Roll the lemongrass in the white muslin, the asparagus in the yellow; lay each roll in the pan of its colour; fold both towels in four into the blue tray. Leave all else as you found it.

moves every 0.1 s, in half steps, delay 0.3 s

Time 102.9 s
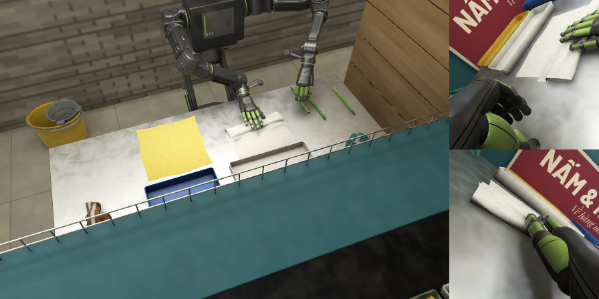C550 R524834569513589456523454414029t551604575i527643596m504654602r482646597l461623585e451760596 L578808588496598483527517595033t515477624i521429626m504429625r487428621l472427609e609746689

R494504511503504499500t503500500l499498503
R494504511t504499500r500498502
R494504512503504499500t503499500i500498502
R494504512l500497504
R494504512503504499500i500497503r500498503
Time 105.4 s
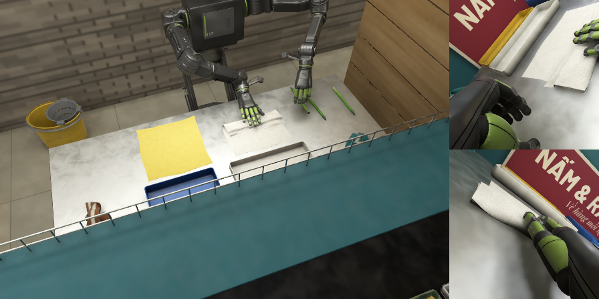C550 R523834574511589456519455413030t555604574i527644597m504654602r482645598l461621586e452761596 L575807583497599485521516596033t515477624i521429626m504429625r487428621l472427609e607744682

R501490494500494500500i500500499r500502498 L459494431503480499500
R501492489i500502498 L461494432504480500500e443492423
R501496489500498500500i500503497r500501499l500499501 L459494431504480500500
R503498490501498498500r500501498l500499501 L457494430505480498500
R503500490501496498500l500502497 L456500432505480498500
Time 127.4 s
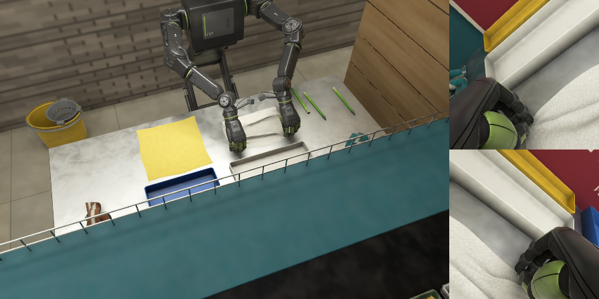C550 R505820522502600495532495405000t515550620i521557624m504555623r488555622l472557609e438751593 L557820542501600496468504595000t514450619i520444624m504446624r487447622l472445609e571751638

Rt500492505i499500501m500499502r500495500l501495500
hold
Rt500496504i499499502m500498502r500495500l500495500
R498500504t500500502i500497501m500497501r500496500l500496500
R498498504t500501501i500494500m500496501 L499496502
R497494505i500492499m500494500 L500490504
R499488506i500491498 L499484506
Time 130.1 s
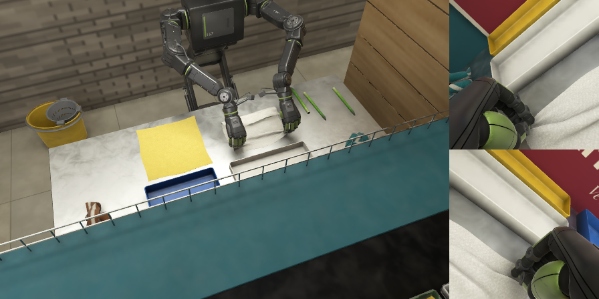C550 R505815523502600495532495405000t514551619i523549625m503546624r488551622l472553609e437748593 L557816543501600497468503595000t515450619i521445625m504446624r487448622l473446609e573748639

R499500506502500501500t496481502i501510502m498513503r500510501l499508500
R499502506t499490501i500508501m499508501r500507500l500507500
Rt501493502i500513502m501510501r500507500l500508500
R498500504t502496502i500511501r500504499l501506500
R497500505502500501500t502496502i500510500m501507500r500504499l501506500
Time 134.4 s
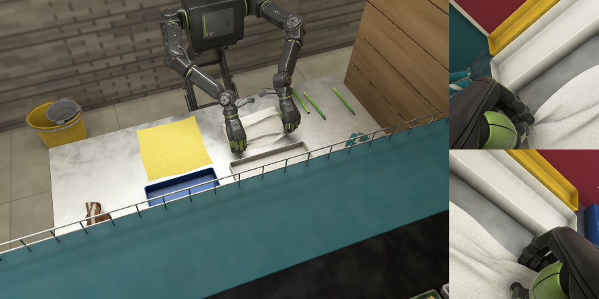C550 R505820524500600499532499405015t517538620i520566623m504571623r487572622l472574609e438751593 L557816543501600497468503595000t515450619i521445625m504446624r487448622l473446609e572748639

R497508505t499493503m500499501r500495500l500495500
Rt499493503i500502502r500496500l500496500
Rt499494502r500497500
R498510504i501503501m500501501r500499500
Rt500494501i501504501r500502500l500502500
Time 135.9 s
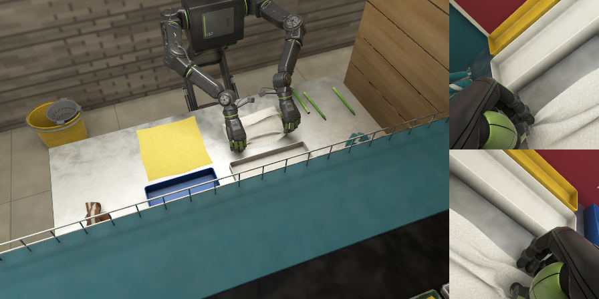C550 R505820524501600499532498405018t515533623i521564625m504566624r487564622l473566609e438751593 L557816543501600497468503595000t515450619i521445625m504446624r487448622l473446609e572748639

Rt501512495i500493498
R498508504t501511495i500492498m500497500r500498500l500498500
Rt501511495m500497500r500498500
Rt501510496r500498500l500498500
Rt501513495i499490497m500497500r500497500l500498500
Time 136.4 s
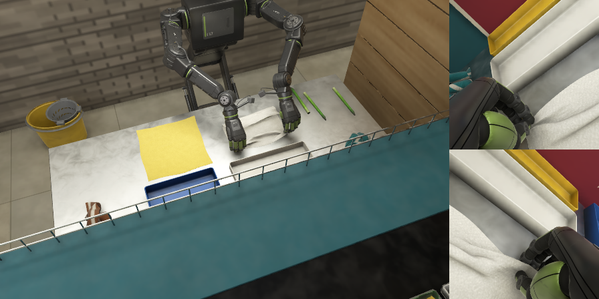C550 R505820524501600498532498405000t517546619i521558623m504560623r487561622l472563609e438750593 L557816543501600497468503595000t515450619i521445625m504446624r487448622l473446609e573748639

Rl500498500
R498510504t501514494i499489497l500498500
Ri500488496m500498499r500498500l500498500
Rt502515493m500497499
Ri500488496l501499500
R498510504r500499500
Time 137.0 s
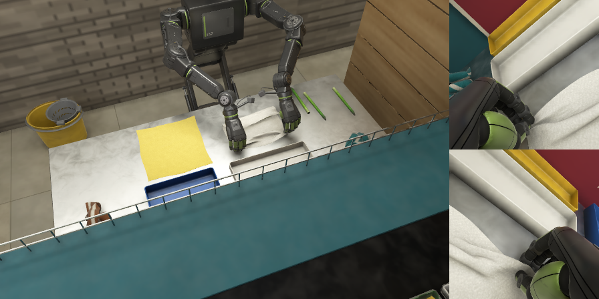C550 R505820524501600498532498405000t517546620i521558624m504555623r487556622l472558609e438751593 L557816543501600497468503595000t515450619i521445625m504446624r487448622l473446609e572748639

Rl500499500
Rt501516493i499487496
Rl500499500
R497510505m500498499r500499500l500499500
Rt502517492i500486495m500497500l500499500
Rr500498500l500499500
R497508505t502518492m500497499l500499500 L499494502
R498500508500500500500t501518491m500497498l500499500 L497488505
R497492510t501518491i498485494 L498482508
R497480510497500501500t501518491r500499500l500499500 L496476512498500499500
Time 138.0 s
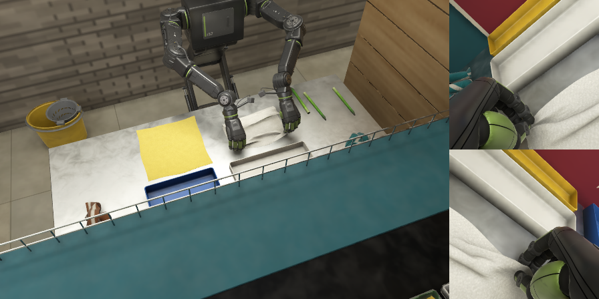C550 R505820524501600498532498405000t517546621i522557625m504554623r487553622l472556609e438750593 L557816543501600497468503595000t515450619i521445625m504446624r487448622l473446609e572748639

R496468512m501497499 L495470513
R495460513498500499500 L493466517498500499500
R494462515498500499500 L493468519
R495464518 L493470519
R494468520498500499500 L492470520
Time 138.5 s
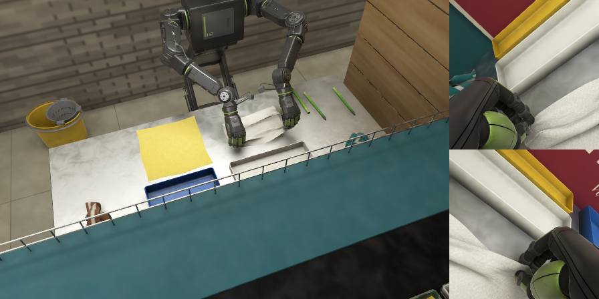C550 R504815526501600497532497405000t517547621i521558625m504554623r487552622l472554609e435746593 L556809545501600496468505595000t515450619i521445625m504446624r487448622l473446609e575743641

R493466521 L492470523
R491468522 L492472525498500499500
R492468525 L491474527
R491470527 L491476529
R490474528497500501500 L490476528
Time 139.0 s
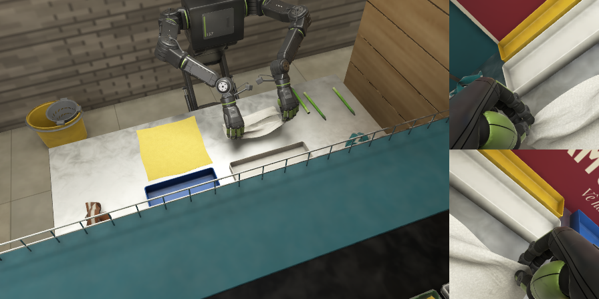C550 R503807531502600495532495405000t517547621i521558625m504554623r487552622l472554609e430740594 L555803550501600495468505595000t515450619i521445625m504446624r487448622l473446609e578739644

R491478531 L489480530498500499500
R490480533496500498500 L490482533496500498500
R490482533496500498500 L490484533496500498500
R488486532496500498500 L491486531496500498500
R491490527 L491490527496500500500
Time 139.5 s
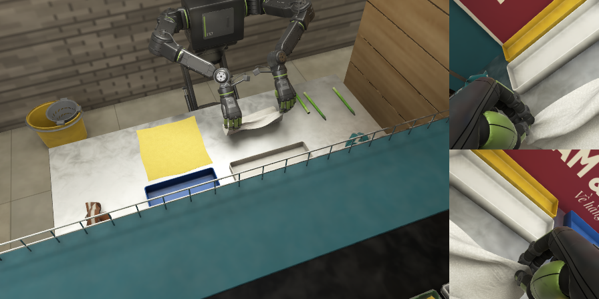C550 R501800538501600494532494405000t517547621i521558625m504554623r487552622l472554609e425734595 L552797557502600494468507595000t515450619i521445625m504446624r487448622l473446609e581734649

R492492520498500499500 L493492521
R495494513 L495494513
R498496508 L496496507
L498498504
hold
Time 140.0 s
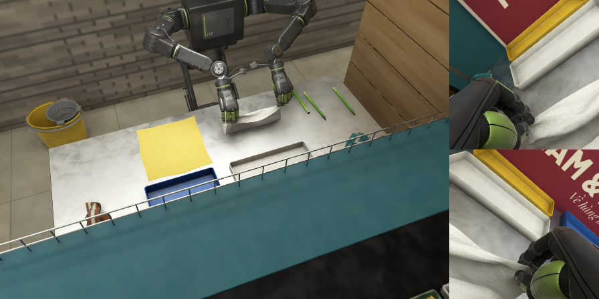C550 R499797544503600491532490406000t517547621i521558625m504554623r487552622l472554609e419731597 L550794564503599490468510594000t515450619i521445625m504446624r487448622l473446609e585731653

hold
hold
L499498502498500499500
hold
hold
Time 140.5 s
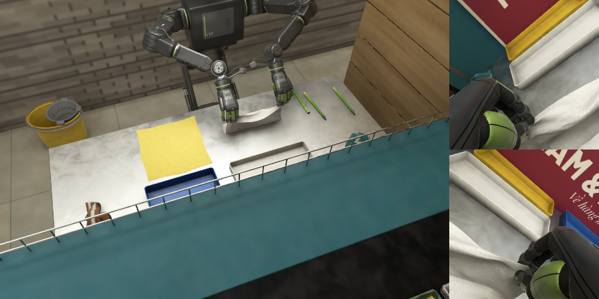C550 R498797545503600491532491406000t517547621i521558625m504554623r487552622l472554609e419731597 L550794564503600491468510594000t515450619i521445625m504446624r487448622l473446609e585730653

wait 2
R497496505 L498494508
R496494512 L496490516
R494490515497500501500 L492486523
R494490520 L490484528e503484511
R491492522 L489486535
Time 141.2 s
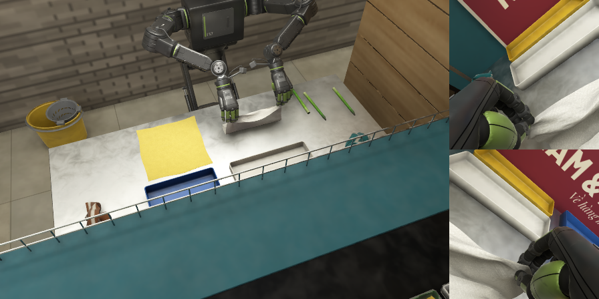C550 R498797545503600491532491406000t517547621i521558625m504554623r487552622l472554609e419731597 L550794565503599490468511594000t515450619i521445625m504446624r487448622l473446609e585730653

R491494527498500499500 L489490539
R490498528e487488507 L487494538498500499500
R489500530496500498500e488492505 L484496539496500498500
R491502531496500498500 L486502540496500498500
R491506531496500498500 L486506540495500497500
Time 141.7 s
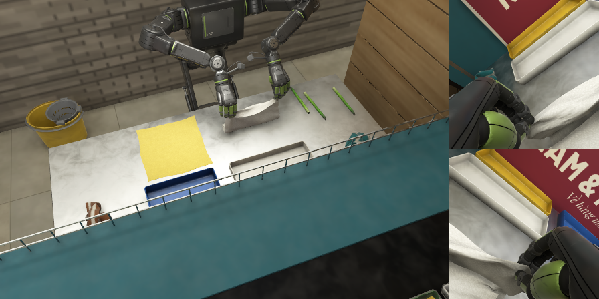C550 R496796550503599489532489406000t517547621i521558625m504554623r487552622l472554609e416729598 L547791573503599489468511594000t515450619i521445625m504446624r487448622l473446609e587727657

R491508531495500497500 L487510538
R489510530 L487512538496500498500
R489512530496500500500 L487514538496500498500
R490514528 L486516536
R491516529498500499500 L487520534498500499500
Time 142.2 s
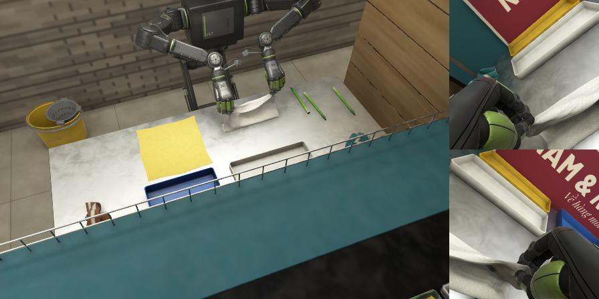C550 R494798558505599485532484406000t517547621i521558625m504554623r487552622l472554609e412728599 L543793583505599486468515594000t515450619i521445625m504446624r487448622l473446609e590726661

R491518527498500499500 L488524532
R492520525 L490526528
R492522523 L491528527
R492524523498500499500 L492530525498500499500e499512493
R493524521 L492532525e498514490
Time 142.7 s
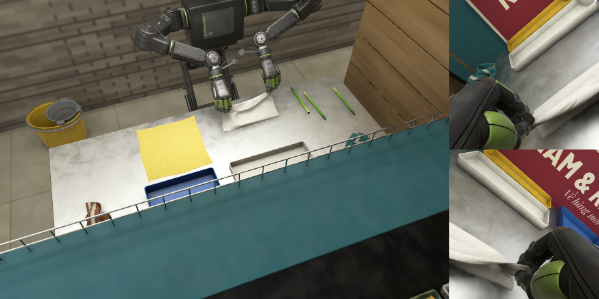C550 R491802565505598483532482407000t517547621i521558625m504554623r487552622l472554609e410730599 L540799592506598483468518593000t515450619i521445625m504446624r487448622l473446609e591728661

R492526520496500498500 L491532522496500498500e498520487
R493524519495500497500 L493532517494500499500e498522487
R494524515494500499500 L494534515494500499500e498526486
R495520513494500499500 L496530512495500497500
R496516512 L495524509495500497500
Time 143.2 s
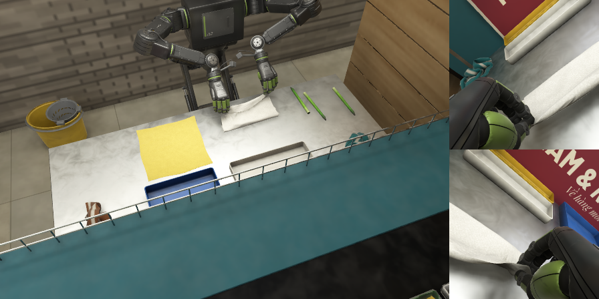C550 R490810570506598481531480407000t517547621i521558625m504554623r487552622l472554609e409734598 L538808597507598481469520593000t515450619i521445625m504446624r487448622l473446609e591733659

R495514509496500498500 L496518507
L497508505
hold
hold
hold
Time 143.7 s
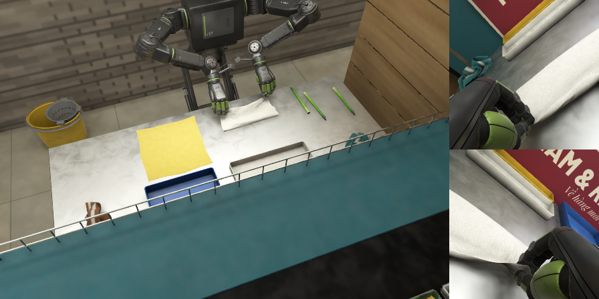C550 R489815572508597477531475408000t517547621i521558625m504554623r487552622l472554609e410738596 L537815599508597477469524592000t515450619i521445625m504446624r487448622l473446609e590738656

hold
hold
L500498500
R500498500
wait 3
R500500504 L500498504
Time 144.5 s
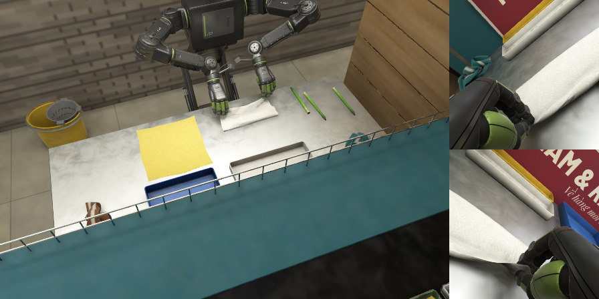C550 R489815572508597476531475408000t517547621i521558625m504554623r487552622l472554609e410739596 L537815599508597477469524592000t515450619i521445625m504446624r487448622l473446609e590739655

R499500506 L498500508
R498500508 L496500512
R497502510 L493502514
R497504510 L493504514
R497506510 L494506512
R499508506 L495510509
R501510503 L498512504
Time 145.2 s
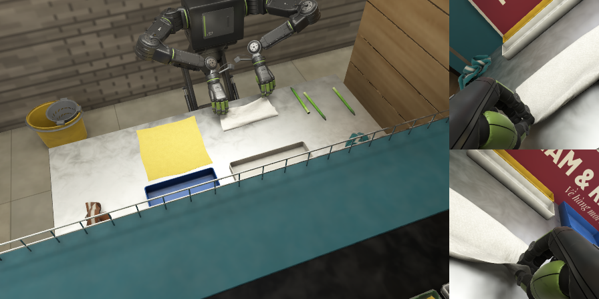C550 R489815573508597476531475408000t517547621i521558625m504554623r487552622l472554609e410739596 L536815601508597477469524592000t515450619i521445625m504446624r487448622l473446609e590739655

R500510500 L500510500
R500506500 L500506500
R500502500
hold
R501498503
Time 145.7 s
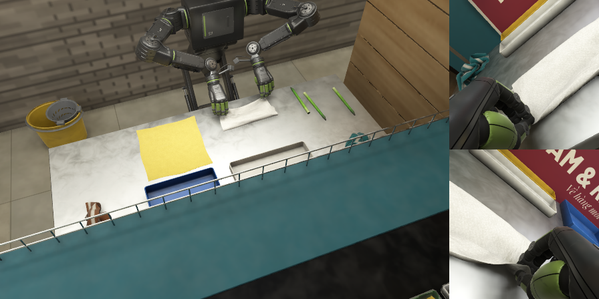C550 R488818574508597476531475408000t517547621i521558625m504554623r487552622l472554609e410741596 L536818602508597477469524592000t515450619i521445625m504446624r487448622l473446609e589741654

hold
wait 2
Rt501514493i499487495m500498499r500502500l500501500 Lt503490495i499510496m500502499r500498500l499498500
Rt500499499i500497498m500507501r500509500l499507501 Lt502505501i499499499m500494500r500491501l499493501
Rt499480503i500510500m500514502r500517501l500513500 Lt501523505i500487501m500487501r500483501l499483500
Rt499474503i500514500m500517501r500517500l500515500 Lt500529505i500487500m500487501r500482500l500483500
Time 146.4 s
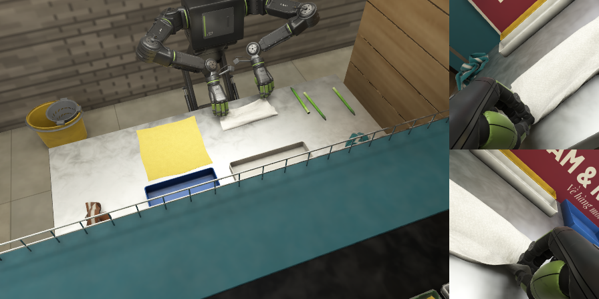C550 R489819574508597476531475408000t517547621i521558625m504554623r487552622l472555609e411742596 L536819602508597477469524592000t515450619i521445625m504446624r487448622l473446609e589742654

Rt499477503i500513501m500512501r500511500 Lt500522503i500487501m500487501r500489499l501490499
Rt499489501r500505499l501508499 Lr500495499l501494499
hold
Rr500501500 Lr500499500l500498500
Rl500501500
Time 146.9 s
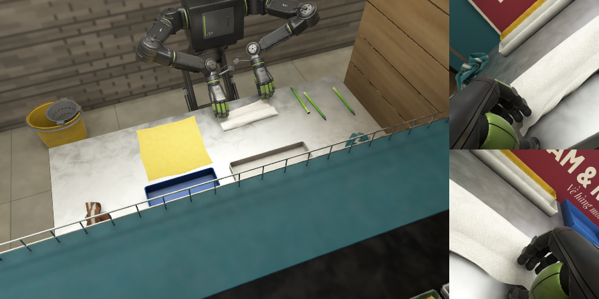C550 R489819574508597476531475408035t515522624i521572625m504572625r487572622l472571610e411742596 L536819602508597477469524592033t515477624i521430625m504430625r487428622l472428609e589742654

hold
hold
Rt500501500
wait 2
R497484505 L500488504
R497468510 L503478508
R509454509504500502500e505462507 L510466512500504500500
R524450506507500504500t500497500i500502500m500502500r500502500l500503500 L517462511502506501500
R540450501510500503500 L532464508504512502500
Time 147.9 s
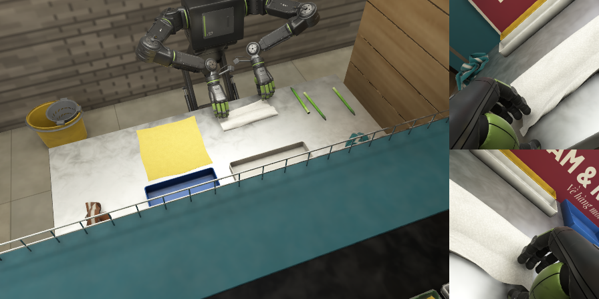C550 R488818574508597476531475408036t515522624i521573625m504573625r487573622l472575609e410741596 L536818603508597477469524592036t515479624i521428626m504427625r487427622l472425609e590741654

R548456498510500503500t500494500i500505500m500505500r500505500l500505500 L545470501506516501500
R547470500507500504500 L551474497506518501500e546490580
R539484502505500503500t500495500i500504500m500505500r500505500l500504500 L550478495505520503500e543510581
R531492501504500500500t500495500i500505500m500505500r500505500l500504500 L551482493504522502500e540524579
R529494501t500496500m500504500r500505500l500505500 L553486489502522501500e534524574
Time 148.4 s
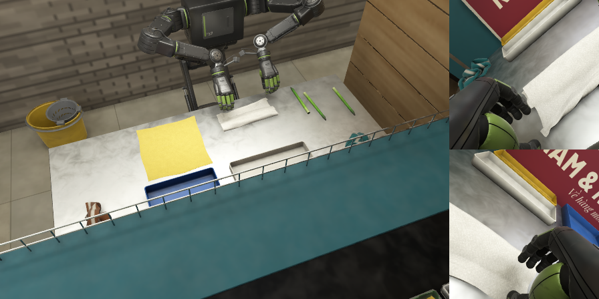C550 R496806575506598483531482407042t515518624i521575626m504575625r487576622l472578609e415731597 L542809604506598479476522595036t515479624i521428626m504427625r487427622l472425609e597735667

R526494502502500501500t500495500i500506500m500505500r500506500l501505500 L554492488503522499500e525526560
R526496502504500502500t500495500m500505500l500504500 L553498485503522499500e521526551
R526496502t500494500i500506500m500506500r500506500l501503500 L553500485500522500500
R526498502503500499500t500495500m500505500 L551502484500522500500
R524496501503500499500t500494500i500505500m500505500r500505500l500503499 L546500486498522499500e506512523
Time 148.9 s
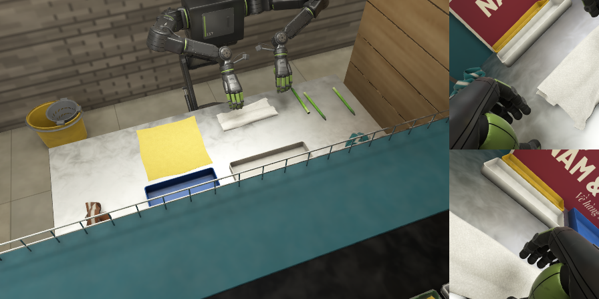C550 R505803576504599487532486406057t515511624i521583626m504583625r487584622l472586609e424730597 L556806601501598482495518598036t515479624i521428626m504427625r487427622l472425609e607740686

R520496501502500501500t500494500i500505500m500505500r500505500l499506498 L540500487498520499500e506516519
R515496501502500501500t500496500 L533500493501516498500e503508508
R511496501l500503499 L524498492500512500500
R504498502 L512498495
hold
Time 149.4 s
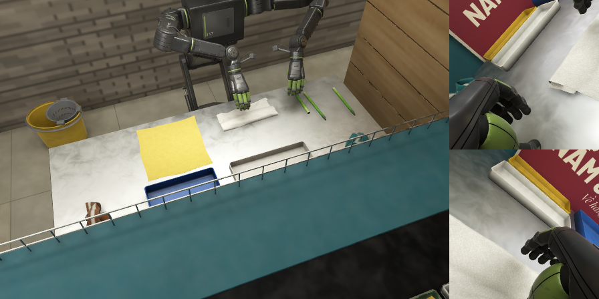C550 R512803576503599489532489406075t515502625i521591626m504591626r487592622l472592608e431730597 L570806597497598482515518597036t515479624i521428626m504427625r487427622l472425609e609743695

hold
hold
hold
hold
L495498502
hold
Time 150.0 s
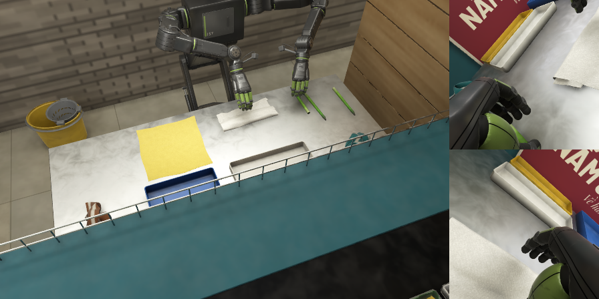C550 R514803576503599490532489406078t515500625i521593626m504593626r487594622l472595607e432730597 L574806596496598483520518596036t515479624i521428626m504427625r487427622l472425609e609743695

hold
L496496503
hold
R497498501t500501500
R503504495502498501500
R513510489504498502500r500499500l500499500
R525520479508498502500t501505501i499498500m500498500
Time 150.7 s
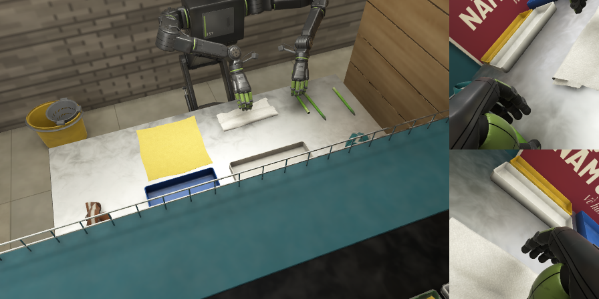C550 R514803576503599490532489406078t515500625i521593626m504593626r487594622l472595607e432730597 L573806596496598483520518596036t515479624i521428626m504427625r487427622l472425609e610743695

R533526472510498503500t501500500i500501500m500500499l500499500
R530530473508496502500t500505500i500498500m500499500
R522532480506498501500t500510500i500495500m500498500 L497498501
R513532489t500514500i500492500m500496500
R507532495500500500500t500495500i500502500m500501500l501498501
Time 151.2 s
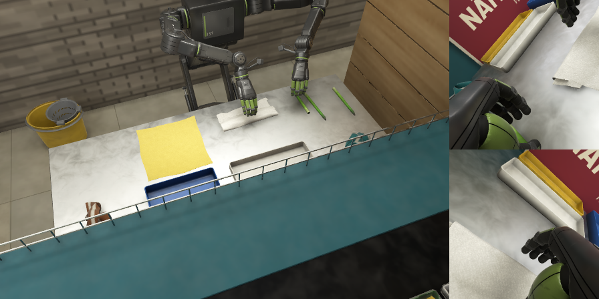C550 R520808571501600496534496406075t515503625i521593626m504592625r487593622l472594607e437734596 L573806596496598483520518596036t515479624i521428626m504427625r487427622l472425609e610743695

R503530499500498500500m500502500
R500526500t500490499m500502500l500499501
R497520501l499501500
R499512502l499502499
R499504502
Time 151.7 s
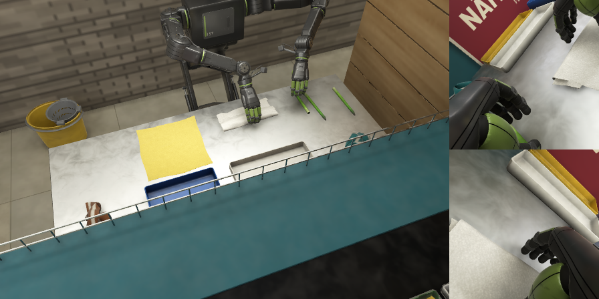C550 R523818568500600499535499406074t515503625i521592626m504592625r487593622l473592608e442741595 L573806596496598483520518596036t515479624i521428626m504427625r487427622l472425609e609743695

hold
R496498503
hold
R497498501
hold
